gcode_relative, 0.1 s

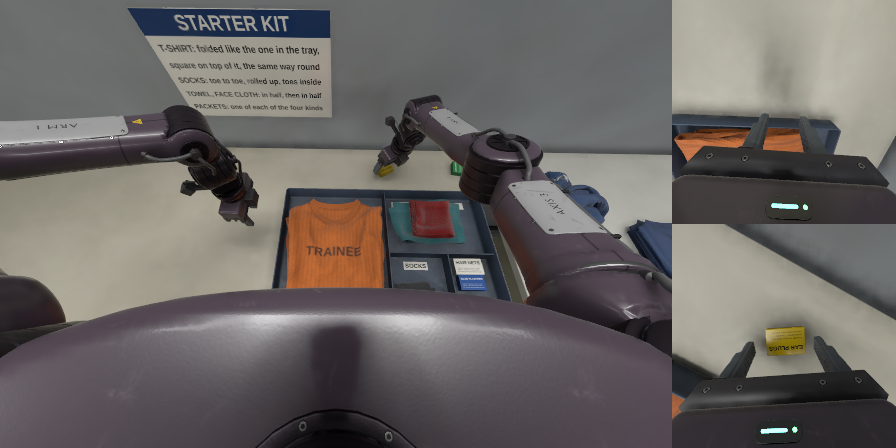R 694 -189 40, 23 15 -96, 52 -85 -1, 84. L 425 236 150, 8 1 -100, 100 -3 8, 44. Base. Head 0 63. Camera 120 1 693, 45 0 -89, 0 -100 0

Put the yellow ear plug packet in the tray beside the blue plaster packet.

T1 G91 G1 X1.7 Y0.6 Z-4.7 A0.0 B-0.4 C-0.3 S81.4
